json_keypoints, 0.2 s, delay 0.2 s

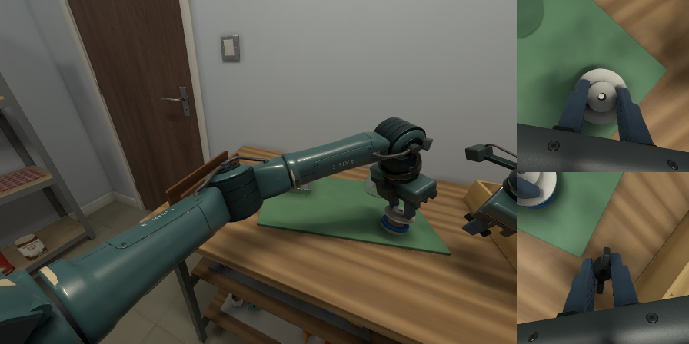R 535 -272 913, 42 -3 -91, 72 -60 35, 17. L 569 -157 894, 30 -37 -88, -78 -62 0, 30. Base. Camera 114 32 1197, 81 31 -50, 36 -93 0
{"right": {"points": [485.5, -267.5, 1022.3, 521.9, -260.3, 906.6, 548.8, -282.8, 919.7]}, "left": {"points": [533.7, -112.4, 999.4, 549.6, -172.9, 894.0, 588.8, -141.7, 893.9]}, "base": [0.0, 0.0, 0.000]}

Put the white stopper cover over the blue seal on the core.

{"right": {"points": [485.5, -267.2, 1022.5, 525.1, -262.7, 908.5, 545.5, -279.8, 918.5]}, "left": {"points": [533.8, -112.0, 978.5, 554.1, -168.8, 873.0, 584.2, -144.9, 872.9]}}
